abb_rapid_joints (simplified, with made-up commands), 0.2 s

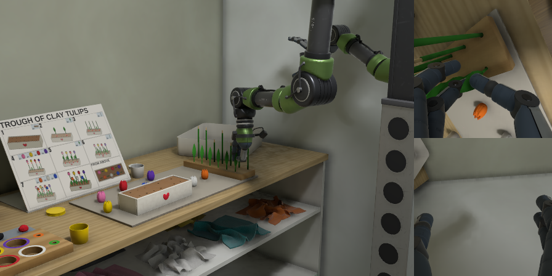R joints 4 -12 130 0 -75 0, 572 -254 412, 99 -7 -12, 12 0 99, 126, tips 0 -75 146, 12 74 147, -12 74 147. L joints -9 -3 87 -6 -95 -20, 471 153 76, 41 -20 -89, -78 43 -46, 2, tips 0 -7 136, 12 -36 147, -12 -17 149. Torso joints 816. Base. Camera -872 1472 611, 73 -64 -23, -66 -75 0
T_ROB_R: MoveAbsJ [3.7,-12.2,130.0,-0.4,-74.6,0.1], v10, fine, tool0;
T_ROB_R: g_MoveTo 126.1;
T_ROB_R: Set_thumb [0.0,-74.9,145.6];
T_ROB_R: Set_index [11.5,73.7,146.7];
T_ROB_R: Set_middle [-11.5,73.7,146.7];
T_ROB_L: MoveAbsJ [-8.7,-2.7,86.6,-5.6,-95.4,-19.6], v10, fine, tool0;
T_ROB_L: g_MoveTo 2.4;
T_ROB_L: Set_thumb [0.0,-7.0,136.1];
T_ROB_L: Set_index [11.5,-36.2,147.0];
T_ROB_L: Set_middle [-11.5,-16.7,149.0];
Set_torso [816.1];
Set_base [0.0,0.0,0.0];

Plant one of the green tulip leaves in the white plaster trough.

T_ROB_R: MoveAbsJ [3.7,-12.2,130.0,-0.3,-74.6,0.1], v10, fine, tool0;
T_ROB_R: Set_thumb [0.0,-74.8,145.6];
T_ROB_R: Set_index [11.5,73.6,146.8];
T_ROB_R: Set_middle [-11.5,73.6,146.8];
T_ROB_L: MoveAbsJ [-8.3,-3.5,92.2,-5.4,-100.0,-20.5], v150, fine, tool0;
T_ROB_L: g_MoveTo 0.2;
T_ROB_L: Set_thumb [0.0,-10.6,132.6];
T_ROB_L: Set_index [11.5,-35.9,147.0];
T_ROB_L: Set_middle [-11.5,-3.5,144.3];
Set_base [-0.1,0.2,0.0];
